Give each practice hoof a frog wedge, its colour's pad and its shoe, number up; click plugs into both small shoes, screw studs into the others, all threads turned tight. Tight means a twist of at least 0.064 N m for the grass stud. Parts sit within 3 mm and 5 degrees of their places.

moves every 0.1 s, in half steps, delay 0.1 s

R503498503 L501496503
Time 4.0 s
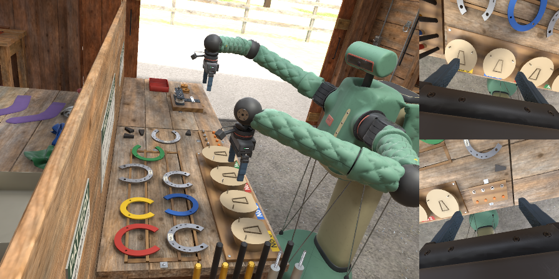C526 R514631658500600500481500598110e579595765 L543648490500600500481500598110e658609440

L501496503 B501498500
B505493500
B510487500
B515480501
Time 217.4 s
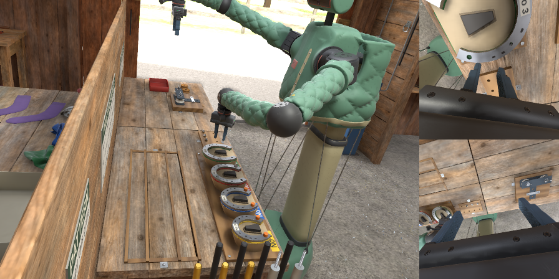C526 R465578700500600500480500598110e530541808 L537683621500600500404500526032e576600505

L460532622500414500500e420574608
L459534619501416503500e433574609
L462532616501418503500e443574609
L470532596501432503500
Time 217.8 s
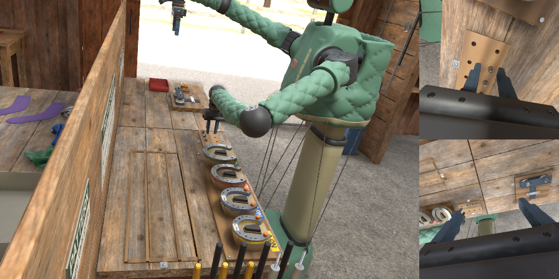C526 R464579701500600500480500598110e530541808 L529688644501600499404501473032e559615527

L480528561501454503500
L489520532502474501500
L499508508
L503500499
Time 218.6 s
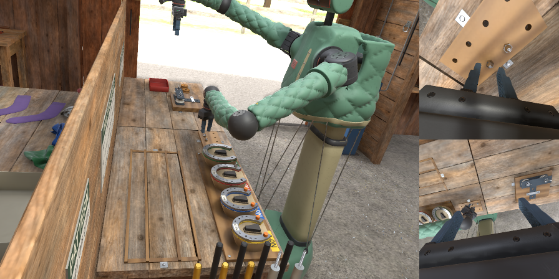C526 R465578701500600500480500598110e530541808 L522696662500600500425500433032e553626541

L501516498500480500500
L499528497500480500500
L501534498
L503526499502496501500
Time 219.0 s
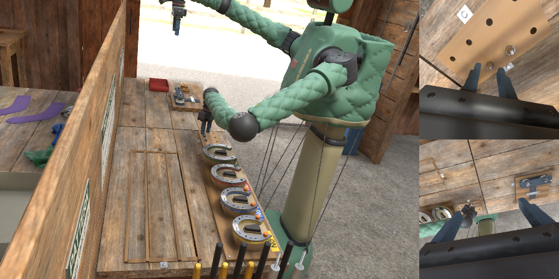C526 R465579701500600500480500598110e530541808 L522699663500600500432500426032e554629542

hold
hold
L503496499500500500479
hold
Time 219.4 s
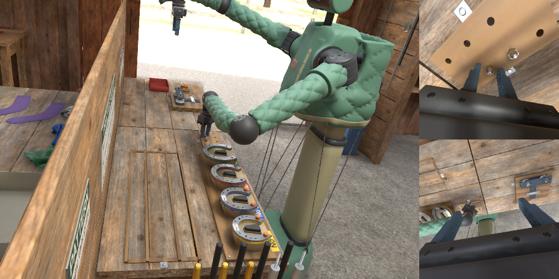C526 R465578701500600500480500598110e530541808 L522703662500600500434500425032e555631542

hold
hold
hold
hold
L503498499500500500496
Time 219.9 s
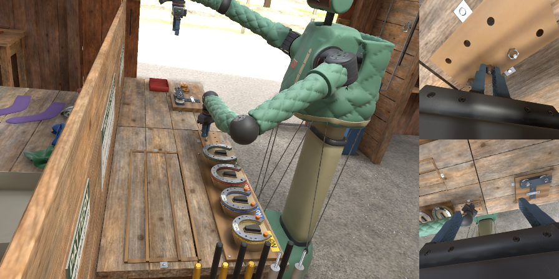C526 R465578701500600500480500598110e530541808 L522703662500600500434500425014e555631542

L503498499500500500505
L501498496
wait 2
L503494499
L503472499
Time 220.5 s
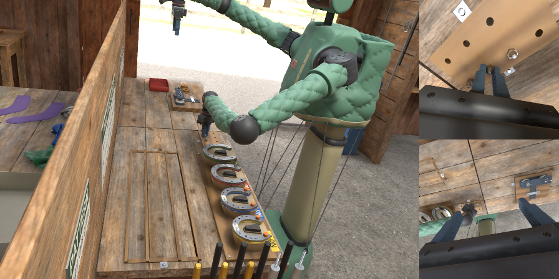C526 R465578701500600500480500598110e530541808 L522703662500600500434500425014e555631542

L505448493499496502500
L519436469499468502500
L533438440500434500500
L544452417501410498500e560506427
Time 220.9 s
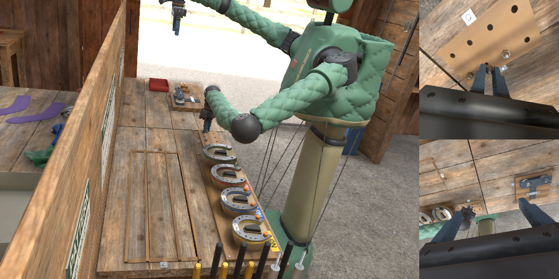C526 R464579701500600500480500598110e530541808 L524693658499600500447500415014e556628539

L549464410500400500500
L553470405500394500500
L552472407500394500500
L551472404499392497500e590510426
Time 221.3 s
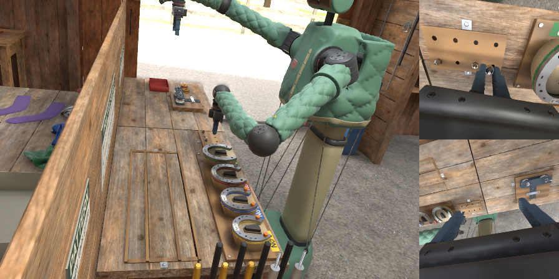C526 R465578700500600500480500598110e530541808 L534686639499600501516501401014e571630522

L551474406499394497500e588502430
L551478406498396499500e594500432
L548484414500402500500e593500440
L537502435500426500500e573500458
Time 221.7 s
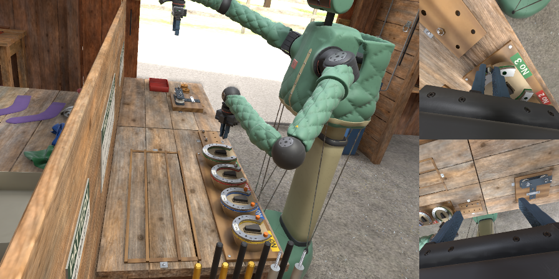C526 R465578701500600500480500598110e530541808 L544681620500600500580500440014e591631506

L523520458500454500500
L512518481498478499500
hold
hold
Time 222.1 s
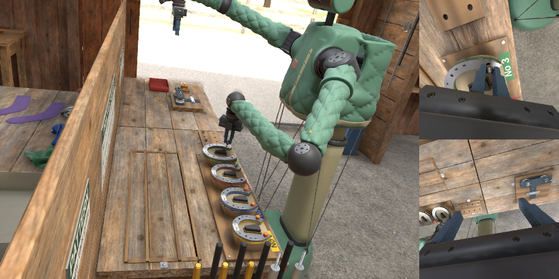C526 R465578700500600500480500598110e530541808 L548683612500600500594500467014e603632499

hold
hold
hold
L501502496
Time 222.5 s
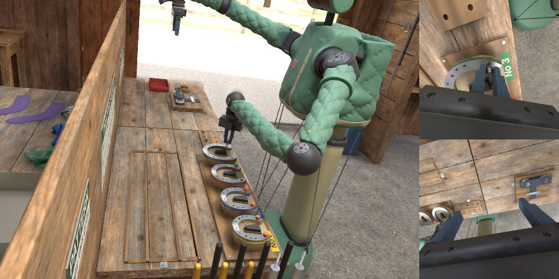C526 R464579701500600500480500598110e530541808 L548683612500600500594500467014e603632499

L500508496
L501514496
L503514499
hold
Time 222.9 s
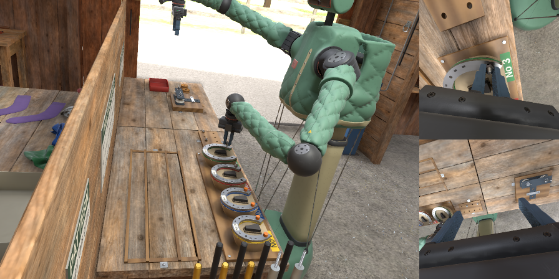C526 R465578700500600500480500598110e530541808 L548686612500600500594500466014e604632499

hold
L502500501500546500500
L500500500500592500500
L500500500500614500500e475462492
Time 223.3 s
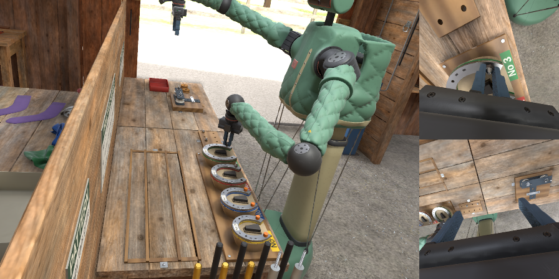C526 R465578700500600500480500598110e530541808 L548686612500600500584500446014e604632499

L502500501502612501500
L502500501500616500500
L502500501500616500500e475466497
L503500499500612500500
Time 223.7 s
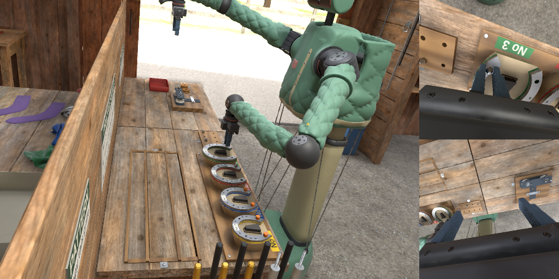C526 R465579701500600500480500598110e530541808 L548686612500600500517500401014e600624498

L503500499500612500500
L503500499500616500500e477464499
L503500499500614500500
L503500499500616500500
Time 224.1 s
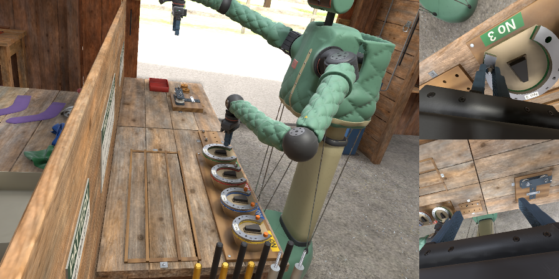C526 R465578701500600500480500598110e530541808 L548686612500600500440500420014e596617497

L503500499500616500500e477466499
L503500499500616500500
L503500499499616502500
L501500498499614502500e480466501
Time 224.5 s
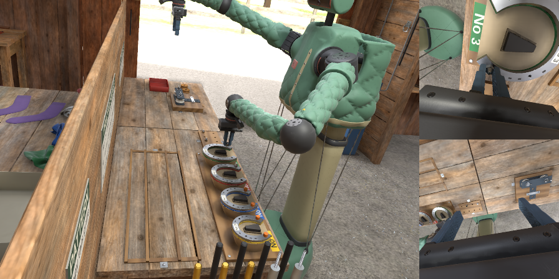C526 R465579701500600500480500598110e530541808 L548686612500600500400500492014e592610496

L501500498500612500500
L501500498500614500500
L503500499500614500500e476464506
L503500499500614500500
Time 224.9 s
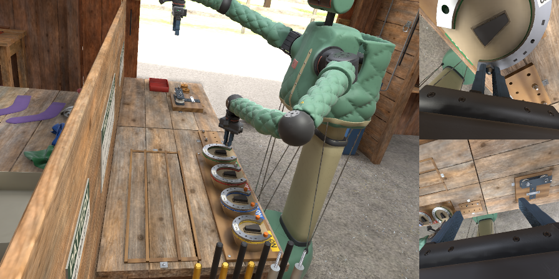C526 R465578701500600500480500598110e530541808 L548687612500600500427500568014e588603496

L503498499500614500500
L503498499499614502500e477464508
L503498499499614502500
L502498501500616500500
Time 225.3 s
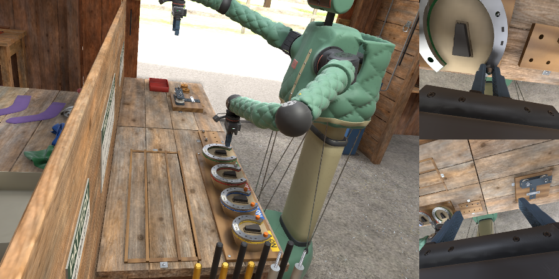C526 R464578700500600500480500598110e530541808 L548687612500600500490500600014e584595497

L502498501500606500510
L502498501500566500500e481476510
L502498501500528500500
hold
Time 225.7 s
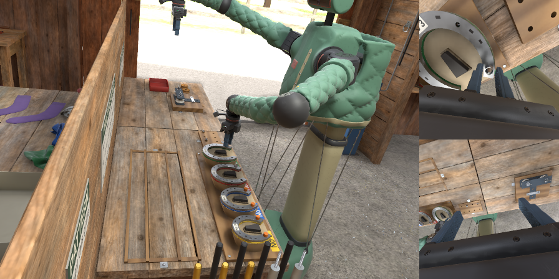C526 R465579701500600500480500598110e530541808 L548687612500600500558500581024e581589498

L503498499500492500500
L503498499499452502500
L503498499500412500500
L504498500500388500500
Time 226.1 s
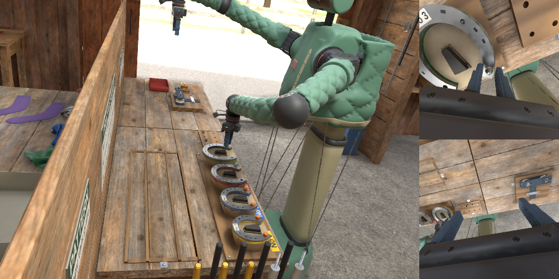C526 R465578701500600500480500598110e530541808 L548687612500600500539500592024e581589498

L503498499500388500500e513536499
L502498501500386500500
L500498500500384500500
L502500501500384500500e513536499
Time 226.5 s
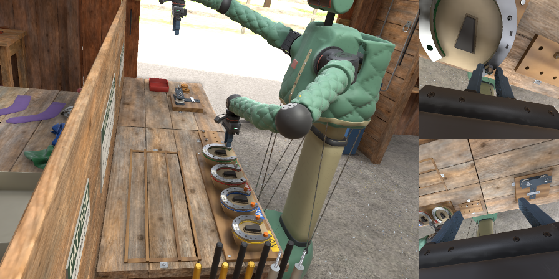C526 R465578701500600500480500598110e530541808 L548687613500600500459500591024e585597497

L502500501499384502500
L502498501499386502500
L502498501500384500500e514536502
L502498501502386501500
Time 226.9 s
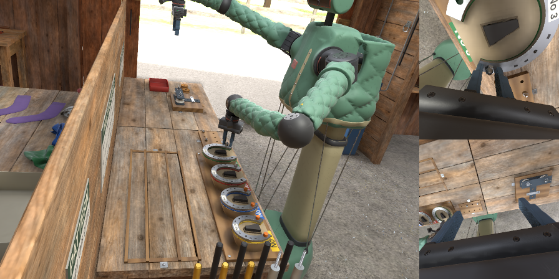C526 R465578701500600500480500598110e530541808 L548687613500600500405500532024e589605497

L501498498500382500500
L501500498500380500500e514536503
L501498498499380502500
L503498499499380502500
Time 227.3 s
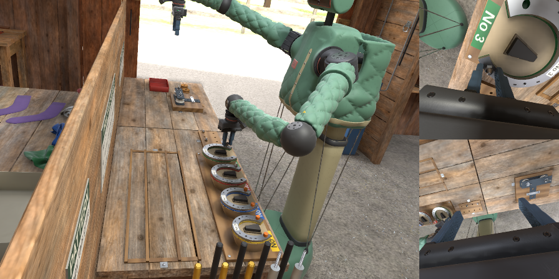C526 R465578701500600500480500598110e530541808 L548687613500600500414500449024e593612497

L503498499500378500500e515536506
L503498499500380500500
L501498498500380500500
L503498499500382500500e516536509
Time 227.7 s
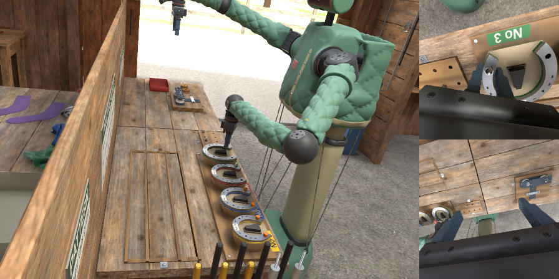C526 R465578701500600500480500598110e530541808 L548687612500600500483500401024e597620497

L503498499500378500500
L502498501499380502500
L503500499499382502500e515538510
L504498500500380500500
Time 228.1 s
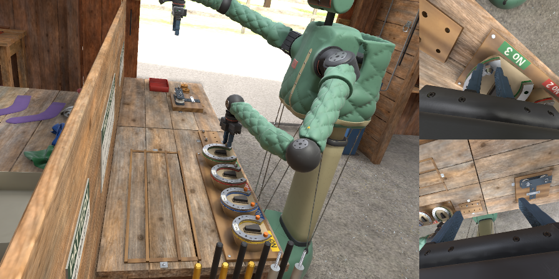C526 R465578701500600500480500598110e530541808 L548687612500600500565500424024e602628498

L503498499500378500500
L503498499500406500487e513532512
L503498499500452500500
hold
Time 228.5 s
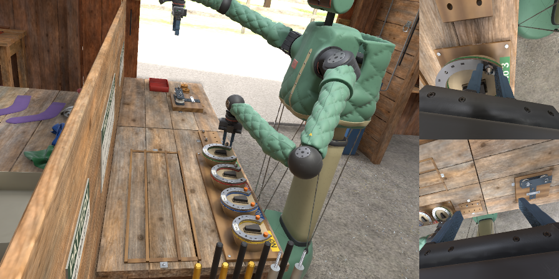C526 R465578701500600500480500598110e530541808 L548687612500600500599500488018e606635500

hold
L502498501500528500500
L502498501500574500496
L502498501500608500505e473462493
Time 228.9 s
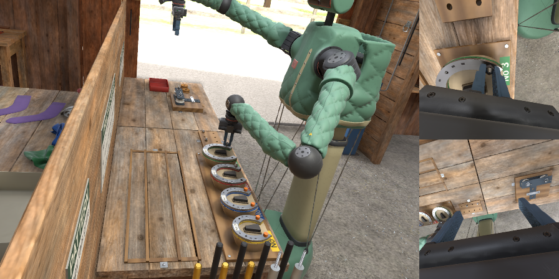C526 R465578700500600500480500598110e530541808 L548687612500600500597500476015e606635500

L502498501500618500500
L502498501500618500500
L502498501499618502500e474462496
L502498501500620500500
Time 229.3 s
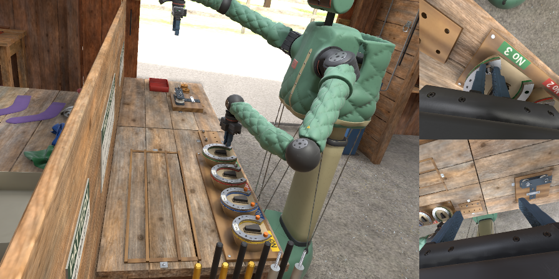C526 R465579700500600500480500598110e530541808 L548687612500600500546500411014e601627498

L502498501500620500500
L502498501500620500500e477466497
L502498501500620500500
L502498501500618500500e477466497
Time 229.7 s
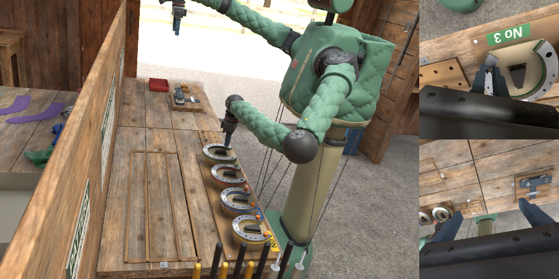C526 R465578701500600500480500598110e530541808 L548687613500600500461500408014e597619497

L503498499500620500500
L503498499500620500500e477462499
L503498499500622500500
L503498499500618500500
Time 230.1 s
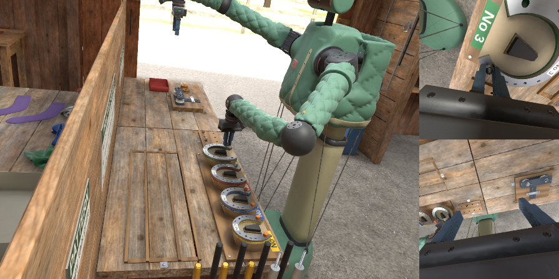C526 R465578701500600500480500598110e530541808 L548687613500600500405500470014e592612497

L503498499500618500500e478464502
L503498499500616500500
L503498499500614500500
L503498499500616500500e476464506
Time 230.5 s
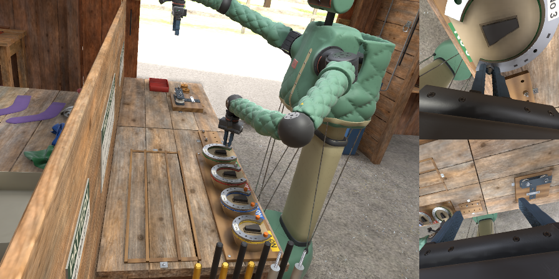C526 R465578701500600500480500598110e530541808 L548687613500600500414500551014e589605497

L503498499500614500500
L503498499500616500500
L503498499500616500500e477464508
L503498499500614500500
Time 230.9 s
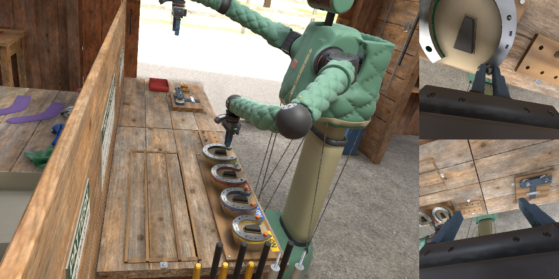C526 R464578701500600500480500598110e530541808 L548687612500600500481500598014e585597497

L503498499500614500500
L503498499500606500500e476464512
L503498499500566500500
L503498499500526500500
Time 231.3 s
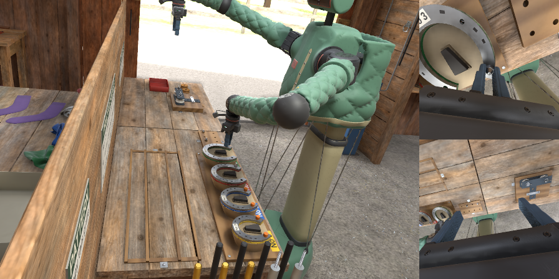C526 R465578701500600500480500598110e530541808 L548687612500600500555500584014e581589498

hold
hold
L503498499500500500510
hold
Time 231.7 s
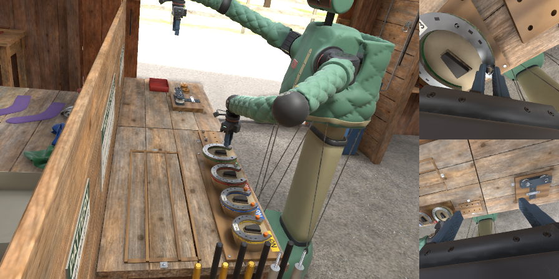C526 R465578701500600500480500598110e530541808 L548687612500600500559500581014e580588499

hold
L502498501
L502498501500492500500
L502498501500454500500
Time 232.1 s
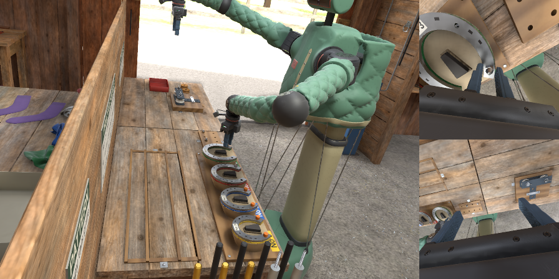C526 R465578701500600500480500598110e530541808 L548687612500600500558500581024e580588499

L503498499499412502500
L504498500499390502500
L504498500500384500500e514536497
L502498501502384501500
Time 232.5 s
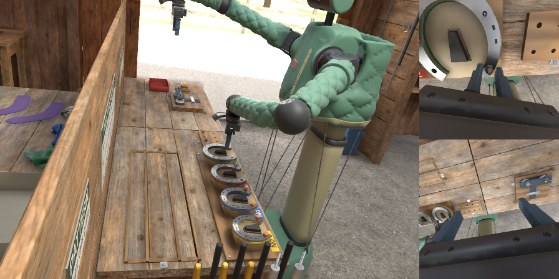C526 R465578701500600500480500598110e530541808 L548687612500600500500500600024e583594498

L500498500500384500500
L502500501500386500500e513536499
L502498501500386500500
L502498501499382502500
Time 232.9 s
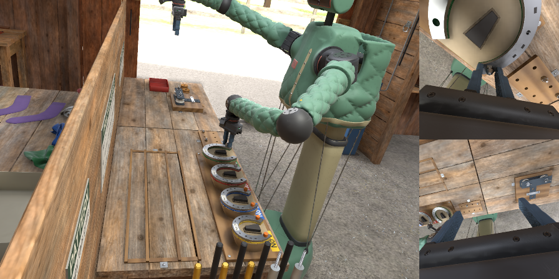C526 R465578701500600500480500598110e530541808 L548687612500600500434500575024e587601497

L502498501500382500500e514538502
L502498501502382501500
L501498498499382502500
L503500499499380502500e514536503
